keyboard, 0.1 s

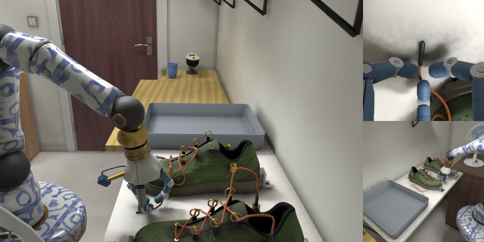R -68 477 635, 17 98 7, 10 -9 99, 17, tips 0 -16 132, 14 8 133, -15 9 133. Base. Camera 1567, 0 37 93, 100 -1 0

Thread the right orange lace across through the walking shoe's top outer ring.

> f4 s1
